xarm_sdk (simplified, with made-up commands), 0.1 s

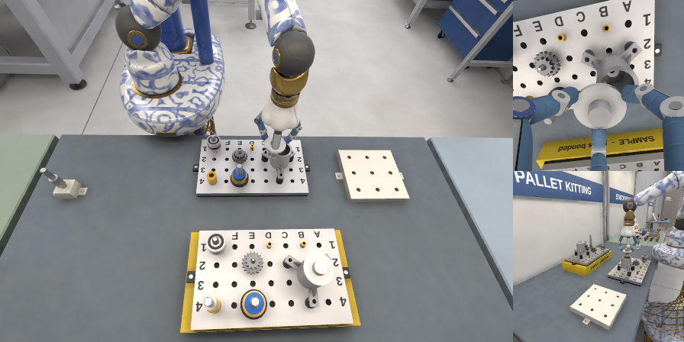R 339 361 1016, 0 -2 -100, 66 76 -1, 51, tips 0 -32 146, 30 17 146, -29 17 146. Base. Camera 743 270 1525, -53 6 -85, 4 100 5
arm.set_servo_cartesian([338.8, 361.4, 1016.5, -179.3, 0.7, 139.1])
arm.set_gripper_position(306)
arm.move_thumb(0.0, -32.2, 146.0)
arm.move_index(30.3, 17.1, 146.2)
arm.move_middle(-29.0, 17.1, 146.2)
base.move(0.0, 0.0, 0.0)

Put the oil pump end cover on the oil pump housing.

arm.set_servo_cartesian([334.5, 382.1, 1006.2, -179.7, 0.5, 139.5])
arm.set_gripper_position(219)
arm.move_thumb(0.0, -15.2, 139.8)
arm.move_index(7.1, 4.1, 137.1)
arm.move_middle(-6.1, 5.7, 137.2)
base.move(0.1, -0.3, 0.0)
